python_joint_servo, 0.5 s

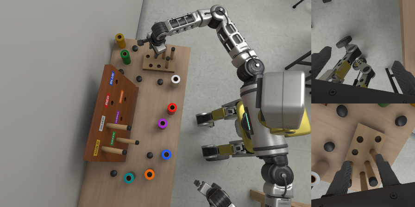R joints 96 74 -87 91 86 -92 -6, 457 -450 207, 13 -6 -99, 37 -92 10, 45. L joints 84 79 -77 136 95 -96 104, 300 280 181, 0 0 -100, 73 -68 0, 110. Torso joints 407. Base. Camera 512 81 1228, -3 -23 -97, -99 13 0
right.servo_j([1.671, 1.289, -1.524, 1.584, 1.507, -1.604, -0.099])
right.gripper.move(0.045)
left.servo_j([1.472, 1.371, -1.340, 2.368, 1.653, -1.679, 1.817])
left.gripper.move(0.110)
torso.move(0.407)
base.move(0.000, 0.000, 0.000)

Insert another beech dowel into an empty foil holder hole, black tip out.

right.servo_j([1.646, 1.279, -1.518, 1.352, 1.564, -1.698, -0.283])
